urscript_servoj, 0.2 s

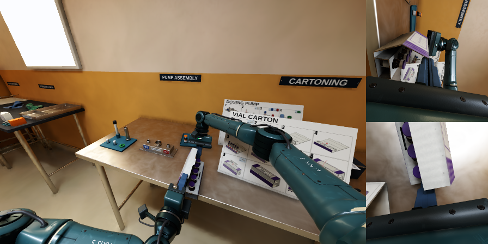R joints 85 30 -89 49 104 -98 53, 559 -250 38, -28 20 -94, 57 82 1, 0. L joints 70 11 -109 117 -31 -77 7, 412 -128 100, 82 -58 1, -4 -5 100, 1. Torso joints 358. Base. Camera 115 -28 460, 87 -28 -41, -31 -95 0
servoj([1.4899, 0.5287, -1.5487, 0.8468, 1.8195, -1.7133, 0.9337]) # right
rq_move(255) # right
servoj([1.2130, 0.1970, -1.8997, 2.0464, -0.5454, -1.3423, 0.1152]) # left
rq_move(253) # left
set_torso([0.358])
set_base([0.000, 0.000, 0.0000])

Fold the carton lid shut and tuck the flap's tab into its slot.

servoj([1.4776, 0.5275, -1.5543, 0.8469, 1.8115, -1.6961, 0.9318]) # right
servoj([1.2899, 0.1166, -1.9849, 2.0209, -0.5035, -1.4057, -0.1277]) # left
rq_move(254) # left
set_torso([0.356])
set_base([0.000, 0.000, 0.0003])
